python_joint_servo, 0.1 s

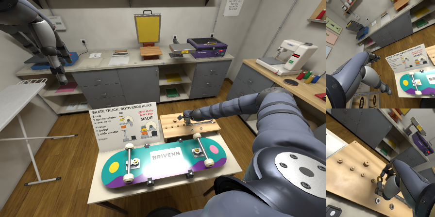R joints 76 65 -121 91 21 -34 96, 533 -435 962, 4 -2 -100, 95 -30 4, 8, tips 18 30 107, 18 62 108, 7 44 65, -10 41 58, -21 40 53. L joints 129 26 -83 101 93 -97 75, 469 48 1504, 0 0 -100, -100 0 0, 96, tips 15 12 123, 21 -106 124, 4 -106 125, -13 -107 122, -28 -104 102. Torso joints 915. Base. Camera 124 -38 1629, 63 -33 -70, -46 -89 0
right.servo_j([1.324, 1.129, -2.106, 1.589, 0.368, -0.593, 1.682])
right.gripper.move(0.008)
right.move_thumb(0.018, 0.030, 0.107)
right.move_index(0.018, 0.062, 0.108)
right.move_middle(0.007, 0.044, 0.065)
right.move_ring(-0.010, 0.041, 0.058)
right.move_little(-0.021, 0.040, 0.053)
left.servo_j([2.243, 0.462, -1.450, 1.757, 1.620, -1.697, 1.301])
left.gripper.move(0.096)
left.move_thumb(0.015, 0.012, 0.123)
left.move_index(0.021, -0.106, 0.124)
left.move_middle(0.004, -0.106, 0.125)
left.move_ring(-0.013, -0.107, 0.122)
left.move_little(-0.028, -0.104, 0.102)
torso.move(0.915)
base.move(0.000, 0.000, 0.000)

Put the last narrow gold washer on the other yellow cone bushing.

right.servo_j([1.393, 1.264, -2.150, 1.823, 0.314, -0.700, 1.694])
right.gripper.move(0.000)
right.move_thumb(0.017, 0.035, 0.105)
right.move_index(0.019, 0.055, 0.105)
right.move_middle(0.007, 0.044, 0.064)
right.move_ring(-0.010, 0.041, 0.057)
right.move_little(-0.021, 0.040, 0.052)
left.servo_j([2.245, 0.462, -1.448, 1.757, 1.622, -1.699, 1.301])
torso.move(0.914)
